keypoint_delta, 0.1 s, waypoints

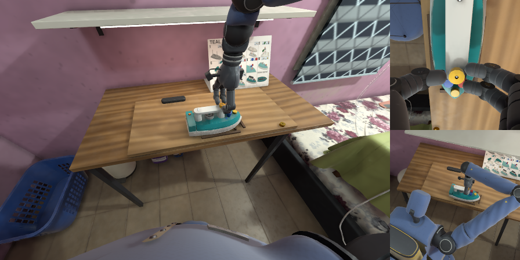R 115 345 443, -1 100 0, -17 0 98, 25, tips 0 -24 158, 15 24 160, -15 23 160. Base. Head 3 48. Camera 479, 0 74 67, 100 0 0

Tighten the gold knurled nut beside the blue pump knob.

R501500501527501507473501489t500500500i500500500m500501500 B500500500 E500500
